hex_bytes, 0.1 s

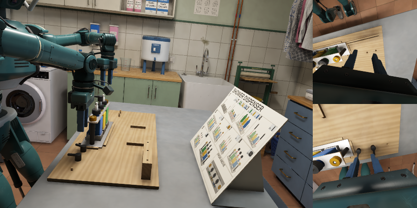R -215 307 772, 0 100 0, 2 0 -100, 35. L -227 243 1221, 0 100 -1, 44 0 90, 44. Base. Camera 426, 3 26 97, 99 -10 0

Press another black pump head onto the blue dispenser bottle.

7FC8908DA800800800AE680080080080080080099E800800800
